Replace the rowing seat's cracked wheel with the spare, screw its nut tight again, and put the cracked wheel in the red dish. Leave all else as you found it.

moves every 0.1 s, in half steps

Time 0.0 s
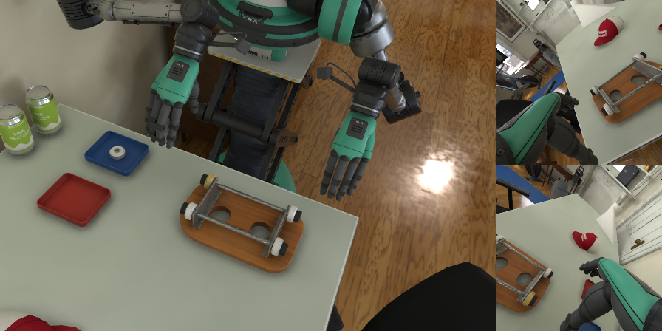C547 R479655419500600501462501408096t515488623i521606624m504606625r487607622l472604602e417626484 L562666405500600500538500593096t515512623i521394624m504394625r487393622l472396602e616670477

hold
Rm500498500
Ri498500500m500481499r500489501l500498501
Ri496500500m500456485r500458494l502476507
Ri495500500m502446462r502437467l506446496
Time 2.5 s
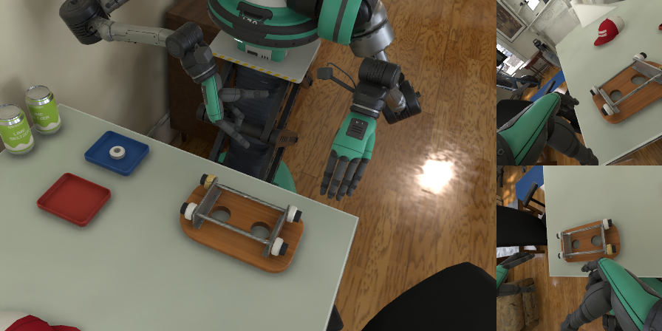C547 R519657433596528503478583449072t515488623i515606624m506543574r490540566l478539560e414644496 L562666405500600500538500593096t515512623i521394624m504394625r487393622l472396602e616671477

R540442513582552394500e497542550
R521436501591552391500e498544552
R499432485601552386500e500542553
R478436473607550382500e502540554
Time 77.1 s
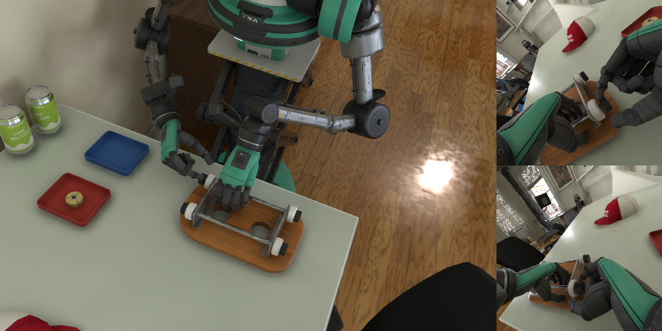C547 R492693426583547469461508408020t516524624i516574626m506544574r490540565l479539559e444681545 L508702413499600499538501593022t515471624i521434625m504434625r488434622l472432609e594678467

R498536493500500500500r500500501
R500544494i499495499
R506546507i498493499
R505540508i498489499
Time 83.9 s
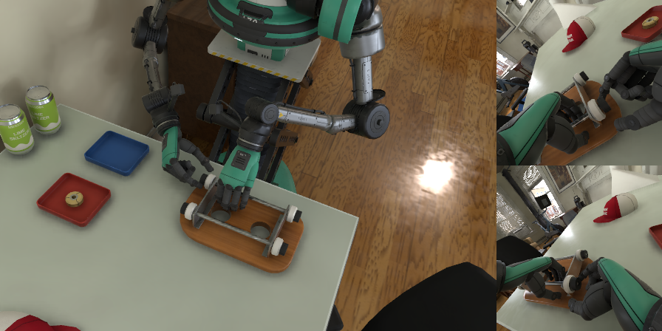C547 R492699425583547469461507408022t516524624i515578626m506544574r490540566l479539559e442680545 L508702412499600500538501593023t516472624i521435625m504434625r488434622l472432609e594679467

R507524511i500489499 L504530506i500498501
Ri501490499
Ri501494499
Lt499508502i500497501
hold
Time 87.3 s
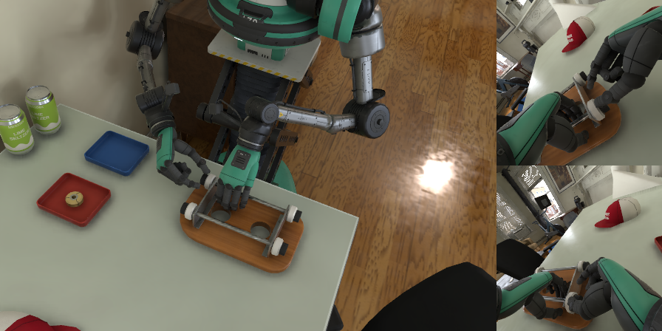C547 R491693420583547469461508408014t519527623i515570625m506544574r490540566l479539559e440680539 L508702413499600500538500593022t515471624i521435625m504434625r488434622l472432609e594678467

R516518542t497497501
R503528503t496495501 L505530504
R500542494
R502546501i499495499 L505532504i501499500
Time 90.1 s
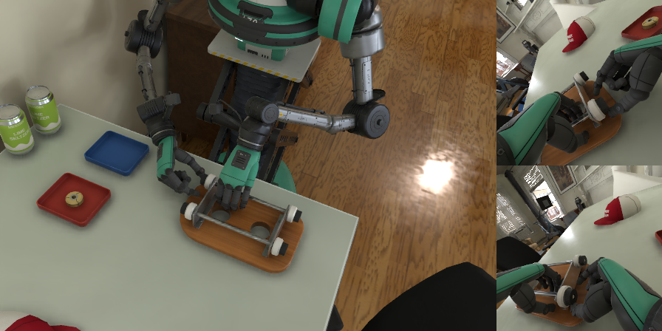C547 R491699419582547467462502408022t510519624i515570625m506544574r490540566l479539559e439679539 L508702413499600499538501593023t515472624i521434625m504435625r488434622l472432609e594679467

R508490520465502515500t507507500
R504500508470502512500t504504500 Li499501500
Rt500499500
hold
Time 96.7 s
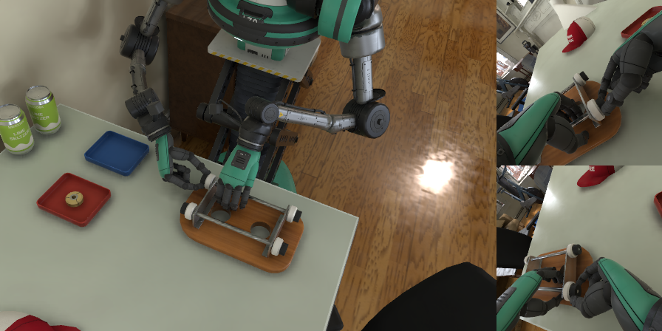C547 R492698421591540489467553422009t514530624i516563625m507545562r490543556l478542551e438679528 L508702413499600499538501593023t515472624i522435625m504434625r488434622l472432609e594678467

hold
hold
Li500499501
Rt512534484i504472487
Rt505512497i501490497
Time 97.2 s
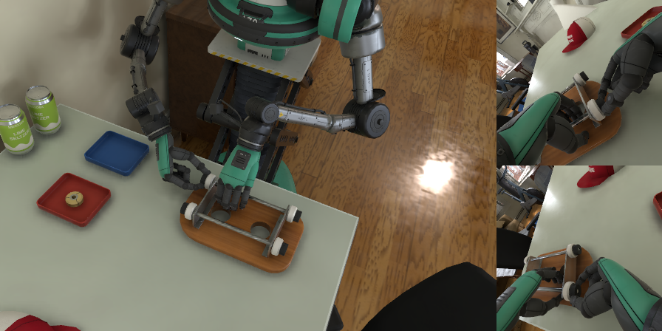C547 R492698421591540489467553422009t515530624i517563625m507545562r490543556l478542551e438679528 L508702413499600499538501593023t515472624i521435625m504434625r488434622l472432609e594678467

Rt500499500i499500500
Rt500499500i499501500
R501502498t501499500i500502500 Lt499508502
Rt501499500i500502500
Rt501495499i500506500m500499502r500499501l500499501
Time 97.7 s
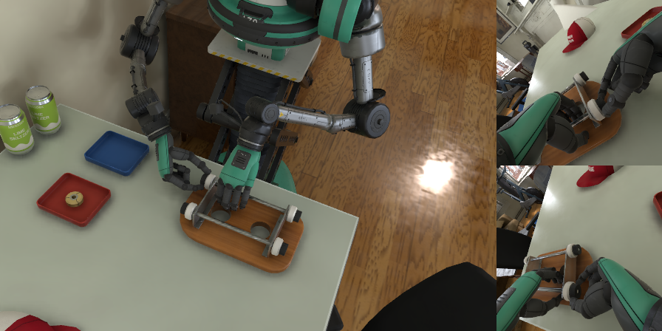C547 R492698421591540489467554422014t514527625i516566625m507545562r490543556l478542551e438679528 L508702413499600499538501593023t515472624i521435626m504434625r488434622l472432609e594678467

Rt501491499i499510500m500499506r500500503l500500503
Rt500494500i499507500m500498507r500499505l500499504 Li501499500
Rt500498500i499502500m500499507r500499503l501497504
Rm500500505r500498505l501498505
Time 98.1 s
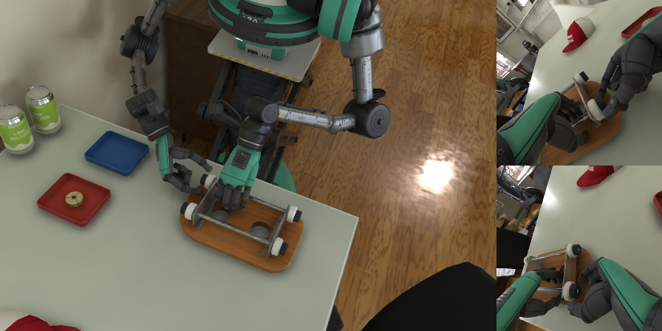C547 R492698421591540489468554422024t515519624i515574625m507543570r490542560l478540555e438679528 L508702413499600499538501593023t515472624i521434625m504434625r488434622l472432609e594678467

Rt500501500m500501504r500499504 Li500499500
Rr500499504
Rr500500502l500500502
Rr500500502
Rr500500501
R496502499t500499500i500501500 L503526503t500516502i500492500m499492501r500494500l500494500
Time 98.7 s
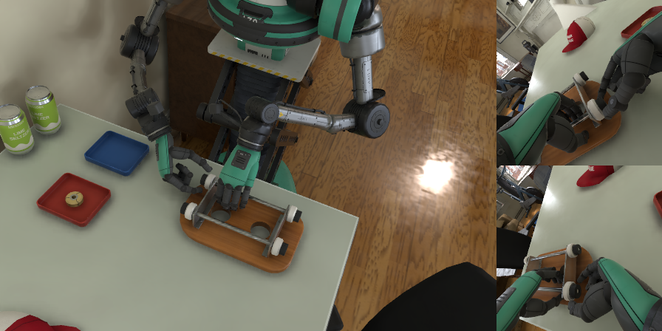C547 R492698421591540489468554422023t515520624i515573625m507544574r490541566l478539560e438679528 L508702413499600499538501593023t515472624i521434625m504434625r488434622l472432609e594678467

R487502502 L503518503t500524501i500485500m499485501r500488500l500488500
R476500506t500493500i500506500 L503508503t500526500i500484499m499483500
R468498512t500488500i500512500 L502498505t500527500i500494500m500486500
R464492517t500485500i500515500 L502484505t499520499i500501500m501499499
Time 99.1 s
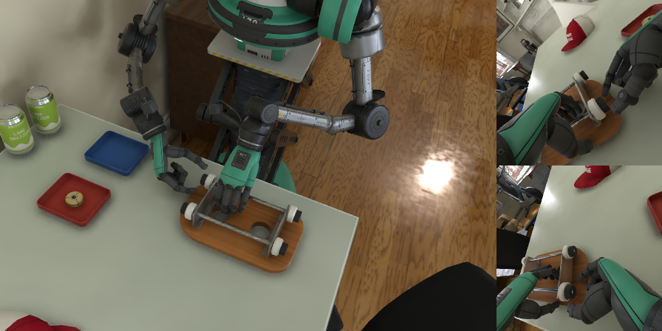C547 R487698422591540489467554423033t515514624i515580625m507544574r490540566l478539560e436678530 L508702413500600501538499593060t516493625i521419625m503417625r488422622l472420609e594679467

R462484518 L501468503t499499500i500504501m501504500
R462474516i500505500 L500458500t499500500i500491500m500493500r500488500l500488499
R470464512 L500452500t500499500i500488500m500490500r500487500l500487499
R478456509 L500438500
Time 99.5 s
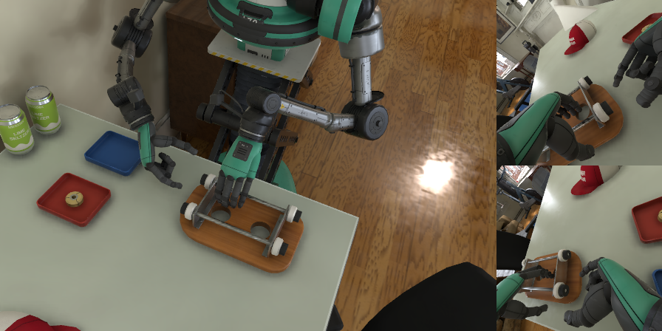C547 R480693425591540489467554422049t515503624i515591625m507544574r490540566l478539560e431675533 L508694413500600500538500593070t515497625i521413626m504412625r487412622l472409609e592678465

R485456507 L500424500
R489458507 L500418500
R494462504 L500420500
R495466502 L501428498
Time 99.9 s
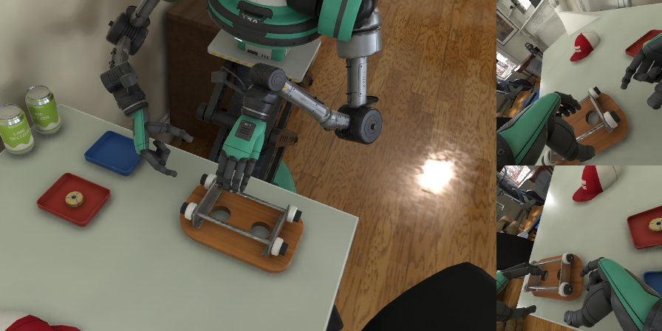C547 R478684426591540489467554423049t515503624i515591625m507544574r490540566l478539560e428673533 L509678413500600500538500593073t515497624i521409625m504409625r487409622l472408608e586677459

R495470502 L500438500
R495476502 L500450500
R497480503 L500458500
R497484501 L500472500
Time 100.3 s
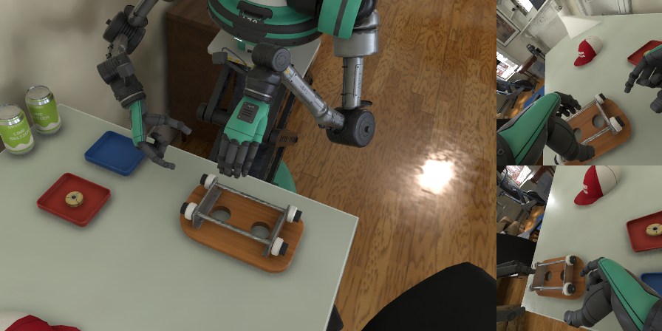C547 R477679427591540489467554423049t515503624i515591625m507544574r490540566l478539560e427672532 L509668413500600500538500593073t515497624i521409625m504409625r487409622l472408608e580675453

hold
L500498500
hold
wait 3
R501500503
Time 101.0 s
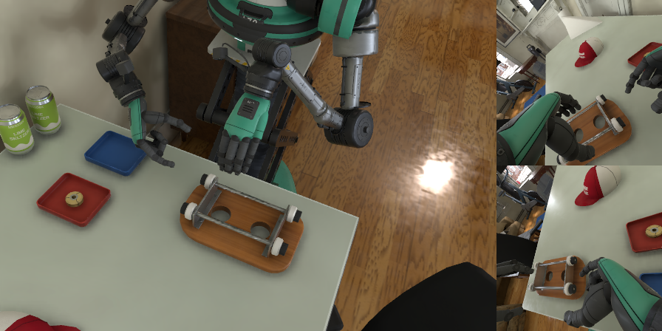C547 R476678427591539489467554422049t515503624i515591625m507544574r490540566l478539560e427672532 L509666413500600500538500593073t515497624i521409625m504409625r487409622l472408608e579674452

R501498503
hold
hold
hold
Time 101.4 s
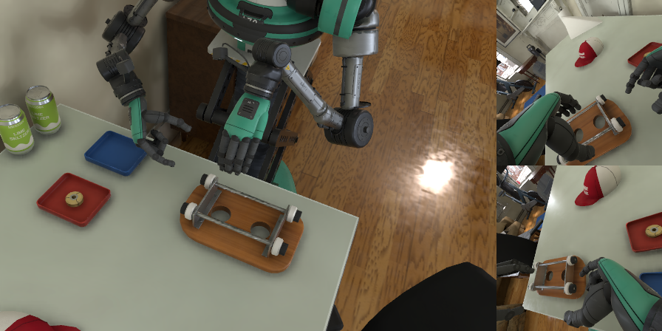C547 R477678427591539489467554423049t515503624i515591625m507544574r490540566l478539560e427672532 L509666413500600500538500593073t515497624i521409625m504409625r487409622l472408608e579674452

hold
hold
hold
hold
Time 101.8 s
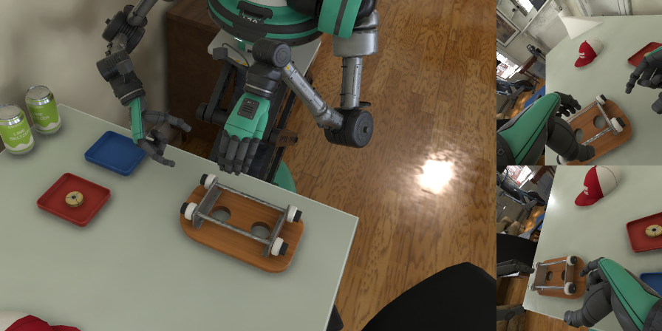C547 R477678427591539489467554422049t515503624i515591625m507544574r490540566l478539560e427672532 L509666413500600500538500593073t515497624i521409625m504409625r487409622l472408608e579674452

hold
hold
hold
hold
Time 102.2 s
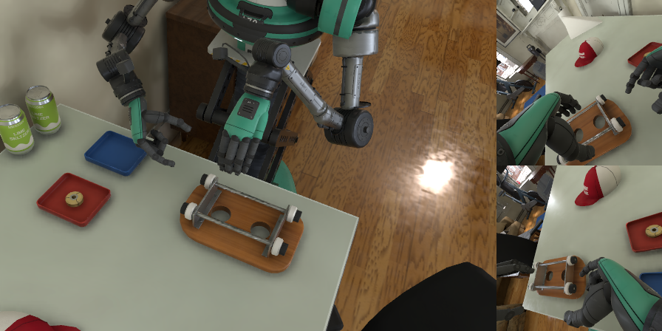C547 R477678427591539489467554422049t515503624i515591625m507544574r490540566l478539560e427672532 L509666413500600500538500593073t515497624i521409625m504409625r487409622l472408608e579674452

done
